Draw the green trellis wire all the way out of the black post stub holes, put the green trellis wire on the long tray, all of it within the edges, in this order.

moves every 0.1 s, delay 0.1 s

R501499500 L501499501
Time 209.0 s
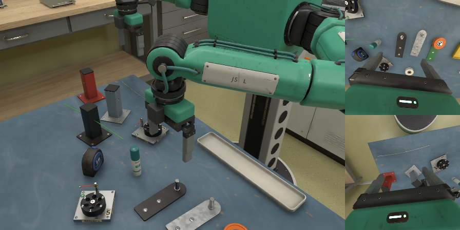C536 R463611503500600501563501423110e438569591 L498616381500600500564500423110e590572369

R500500498500501500500
R497500495499503500500
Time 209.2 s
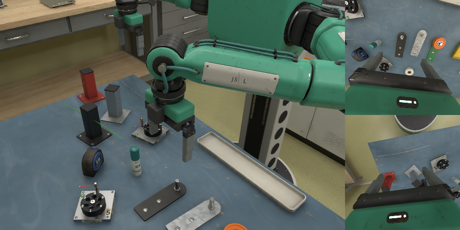C536 R463611503500600501563501422110e438569591 L498616381500600500564500423110e590572369

R492502489499508500500
R487503483500512500493
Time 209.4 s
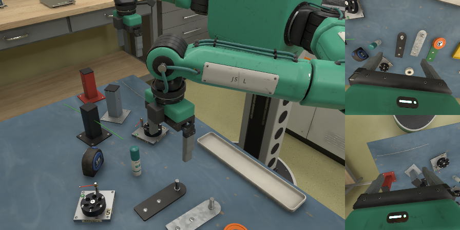C536 R461611501500600500561500420110e438569591 L498616381500600500564500423110e590572369

R482504477500515500500
R479505474500517500490
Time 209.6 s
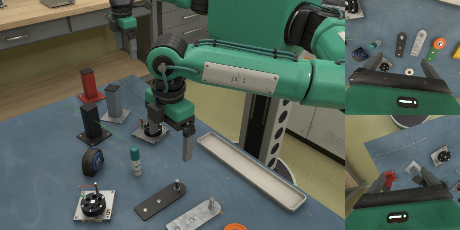C536 R458612497500600500552500415103e437569588 L498616381500600500564500423110e590572369

R479505473500519500500
R479505472499519500488e496499477
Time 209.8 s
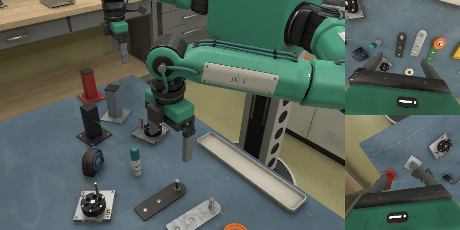C536 R453613491501600501540500408093e436570583 L498616381500600500564500423110e590572369

R479504473499519500500e497498477
R479504473500519501486e497500475
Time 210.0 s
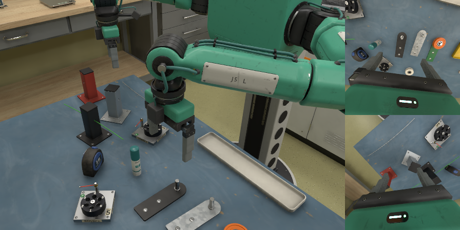C536 R448615485501600500527500404081e435570578 L498616381500600500564500423110e590572369

R479505474500519501500e498501474
R480505474499518501486e499499474 L501499500
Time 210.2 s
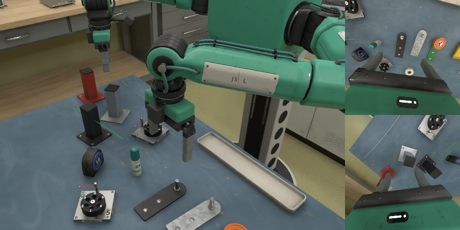C536 R443616479501600501513501401067e434569573 L498616381500600500564500423110e590572369

R481505475499518500500
R482505476499518500490
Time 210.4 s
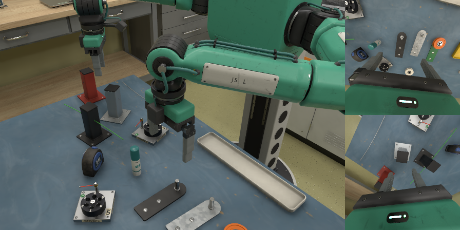C536 R439617474500600500499500400053e434569568 L498616381500600500564500423110e590572369

R482507477500519501500
R482507478500519501494
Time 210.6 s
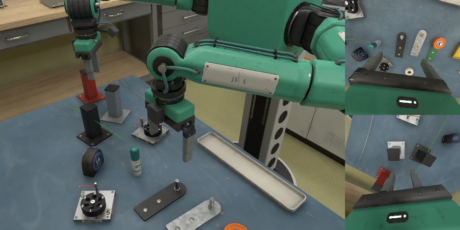C536 R435619468501600500485500401043e434570563 L498616381500600500564500423110e590572369

R484508480500519500500
R485509481499518500500
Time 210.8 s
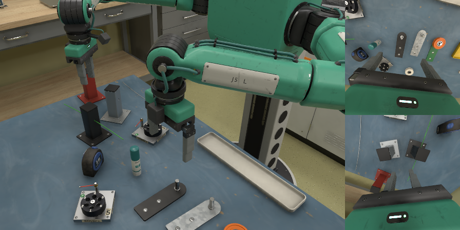C536 R431620464500600500471501404037e434570558 L498616381500600500564500423110e590572369

R487510483499518501500
R489510486500518501500
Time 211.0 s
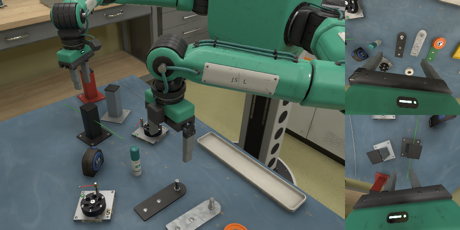C536 R427623459501600500458500409037e434571554 L498616381500600500564500423110e590572369

R492510489500516500500
R494509492500513500500
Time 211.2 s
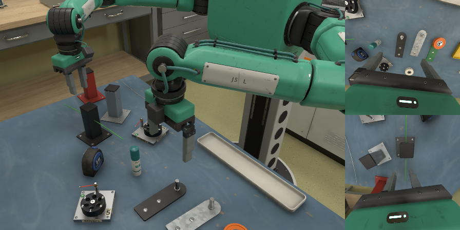C536 R425625457500600501446501416037e434572550 L498616381500600500564500423110e590572369

R496507495500509501500
R498504498499506501500
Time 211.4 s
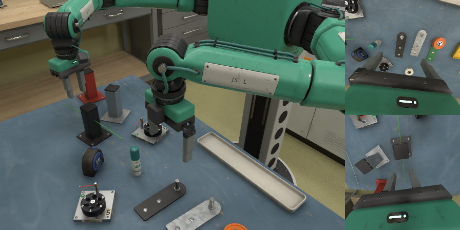C536 R424627455500600501439501421037e435573548 L498616381500600500564500423110e590572369

R500502500
hold
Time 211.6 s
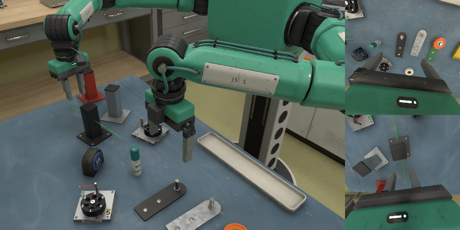C536 R423628454500600500436500423037e435574547 L498616381500600500564500423110e590572369

R501499501500500500500
hold
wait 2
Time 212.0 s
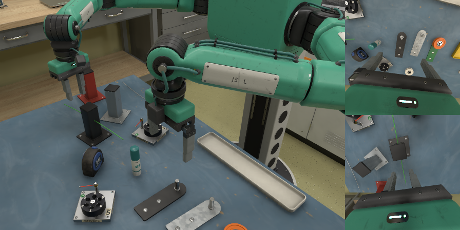C536 R423628454500600500436500423037e435574548 L498616381500600500564500423110e590572369

hold
R501498501
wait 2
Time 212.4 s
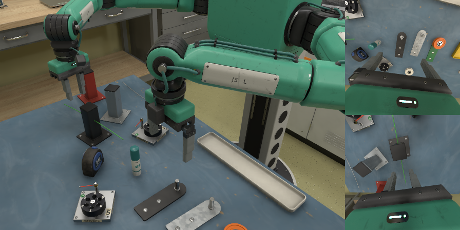C536 R423628454500600500436500423037e435574548 L498616381500600500564500423110e590572369

R501500502
R500504502
R500511502500500500497
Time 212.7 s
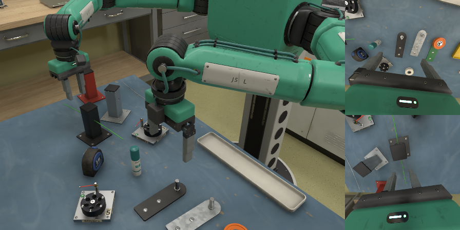C536 R423628455500600500436500423037e435574548 L498616381500600500564500423110e590572369

R499521503
R499529503500500500497
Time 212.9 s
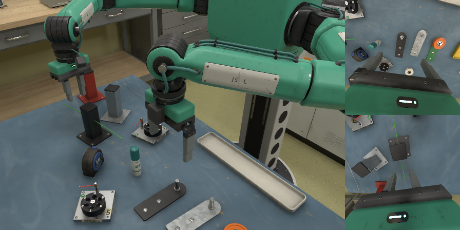C536 R423630455500600500436500423034e435575548 L498616381500600500564500423110e590572369

R499530503
R500527502
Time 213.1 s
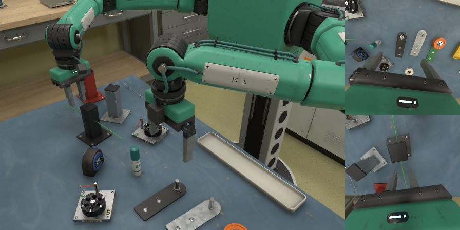C536 R423637455500600500436500423031e434578548 L498616381500600500564500423110e590572369

R501518501
R501511501
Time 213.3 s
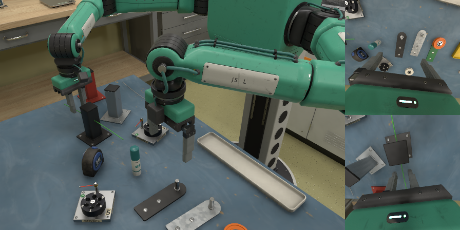C536 R422643456500600500436500423031e434581548 L498616381500600500564500423110e590572369

R501504501
hold
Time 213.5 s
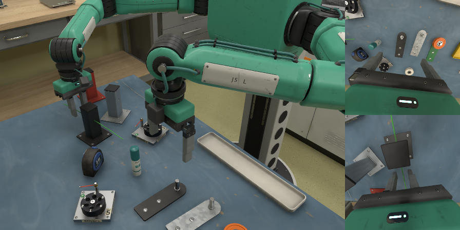C536 R423646456500600500436500423031e434582548 L498616381500600500564500423110e590572369

hold
R501499501500500500469
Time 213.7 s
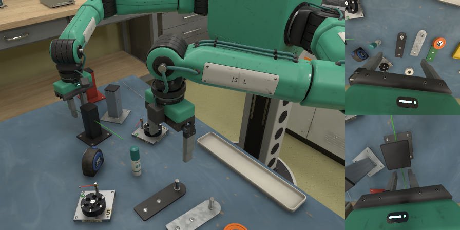C536 R423646456500600500436500423031e434582548 L498616381500600500564500423110e590572369

hold
hold
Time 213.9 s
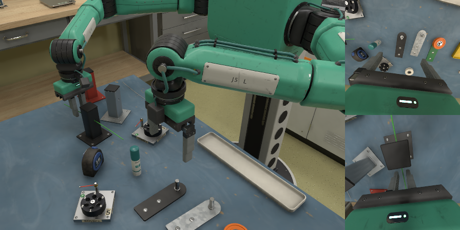C536 R423646456500600500436500423010e434582548 L498616381500600500564500423110e590572369

hold
hold
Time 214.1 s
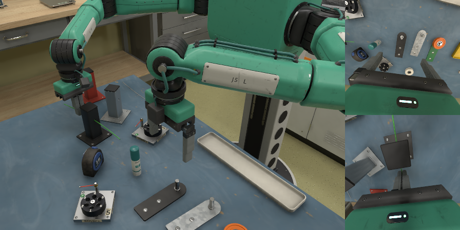C536 R423646456500600500436500423002e434582548 L498616381500600500564500423110e590572369

hold
hold
R497499504
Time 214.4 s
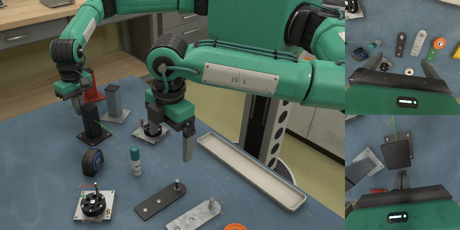C536 R423646456500600500436500423002e434582548 L498616381500600500564500423110e590572369

R492499508e499498503
R484499514e499498508
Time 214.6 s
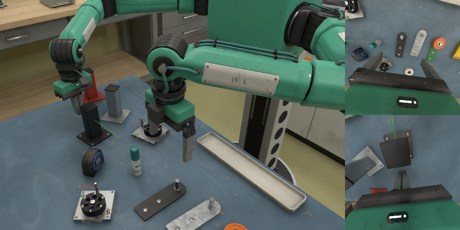C536 R422646457500600500436500423002e434582549 L498616381500600500564500423110e590572369

R477498520e499500512
R470498526e498501516
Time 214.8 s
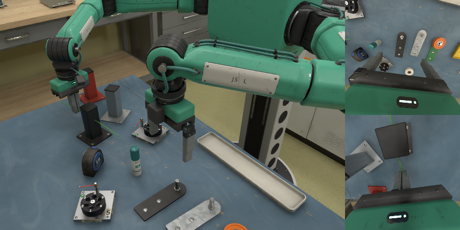C536 R418646460500600500436500423002e434581551 L498616381500600500564500423110e590571369

R466497529
R464496530
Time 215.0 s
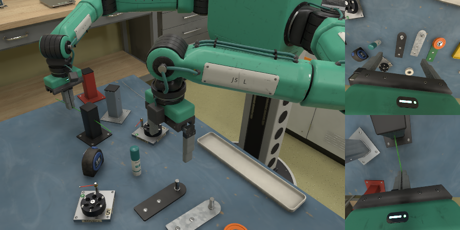C536 R411646466500600500436500423002e433581555 L498616381500600500564500423110e590572369

R464496530
R465495529
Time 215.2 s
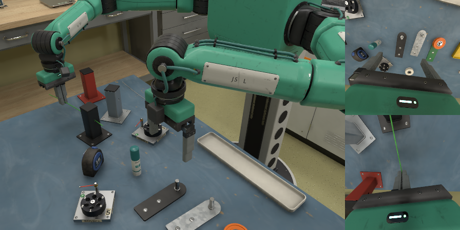C536 R403645472500600500436500423002e433581560 L498616381500600500564500423110e590572369

R467495528
R473496523
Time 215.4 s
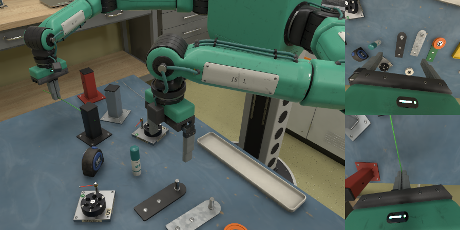C536 R395644478500600500436500423002e433581563 L498616381500600500564500423110e590572369

R478497518
R485498513500500501500
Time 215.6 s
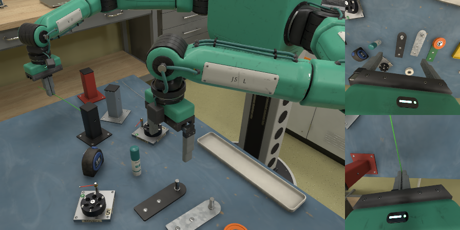C536 R390644483501600500436500423002e433581566 L498616381500600500564500423110e590572369

R492499508
R497499504
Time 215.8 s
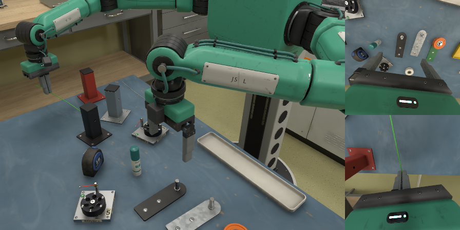C536 R387644486500600500436500423002e433581567 L498616381500600500564500423110e590572369

hold
hold
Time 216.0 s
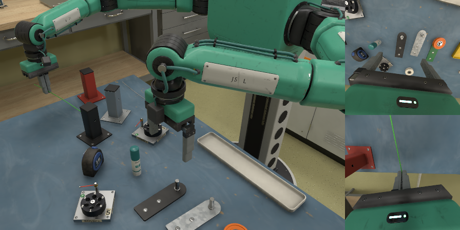C536 R386644486500600500436500423002e433582567 L498616381500600500564500423110e590572369

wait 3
R502499499
hold
